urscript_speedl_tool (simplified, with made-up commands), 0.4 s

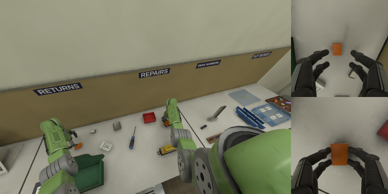R 214 836 485, 2 99 -10, -72 9 69, 39, tips 18 -27 146, 18 28 146, -18 27 146, -18 -28 145. L -564 785 288, 0 100 0, -44 0 90, 55, tips 18 36 147, 18 -35 147, -18 -35 147, -18 35 147. Base. Camera 870, 0 71 71, 100 0 0

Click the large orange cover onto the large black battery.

right: speedl(in_tool([0.008, -0.007, 0.005, -0.12, -0.07, 0.00]), a=5)
right: rq_move(208)
right: set_thumb([0.000, 0.000, 0.000])
right: set_index([0.000, 0.000, 0.000])
right: set_middle([0.000, 0.000, 0.000])
right: set_ring([0.000, 0.000, 0.000])
left: speedl(in_tool([0.000, 0.000, 0.000, 0.00, 0.00, 0.00]), a=5)
left: rq_move(143)
left: set_thumb([0.000, 0.000, 0.000])
left: set_index([0.000, 0.000, 0.000])
left: set_middle([0.000, 0.000, 0.000])
left: set_ring([0.000, 0.000, 0.000])
set_base([0.000, 0.000, 0.000])
